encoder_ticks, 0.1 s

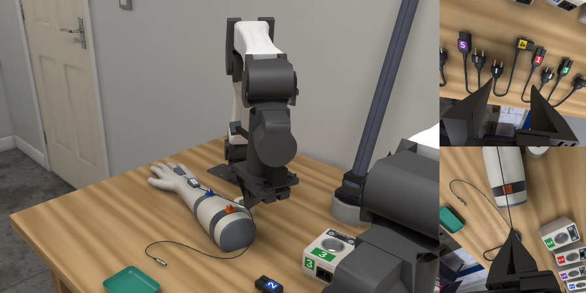R joints 50 24 75 82 92 -23, 291 -58 126, 2 -4 -100, -96 28 -3, 0. L joints 1 28 73 83 91 2, 398 294 110, -6 1 -100, -2 100 1, 75. Camera 805 419 543, -63 -67 -40, -73 69 -1
2620,2322,2897,2986,3096,1783,0,2060,2367,2873,2988,3080,2076,75

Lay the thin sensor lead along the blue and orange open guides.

2620,2327,2901,2979,3096,1784,0,2060,2367,2873,2988,3080,2076,75
